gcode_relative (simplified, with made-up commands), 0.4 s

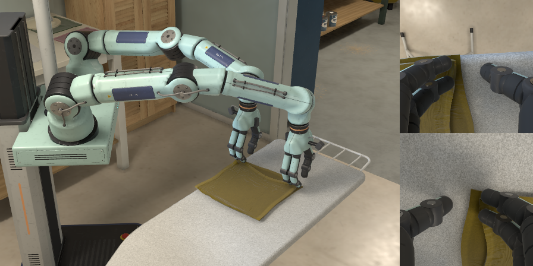R 821 -364 913, 9 -1 -100, -71 -71 -5, 36, tips 0 -30 177, 15 29 178, -15 28 178. L 661 -206 913, -1 0 -100, 71 71 0, 36, tips 0 30 177, 15 -29 178, -15 -29 178. Camera 419 -1880 1950, 4 87 -49, 100 -5 0

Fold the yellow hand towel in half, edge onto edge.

T1 G91 G1 X6.1 Y3.6 Z-1.2 A-0.6 B-1.3 C0.0 S36.1
T2 G91 G1 X5.0 Y8.0 Z-0.6 A-0.1 B-0.3 C-0.3 S36.6
